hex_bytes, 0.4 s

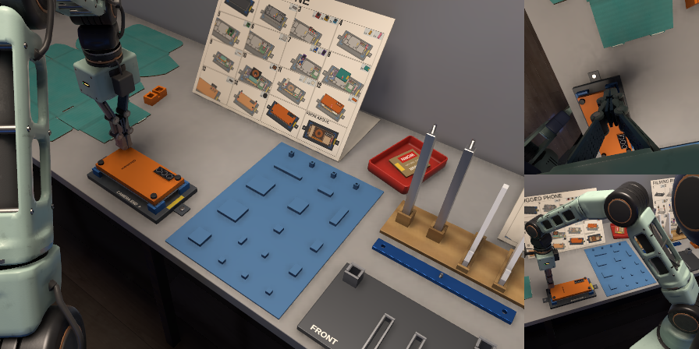R -272 610 752, -1 100 0, 61 1 79, 0. Base. Camera 671, 1 68 73, 100 -1 0

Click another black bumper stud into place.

6A980E71B800800800FF8800800800
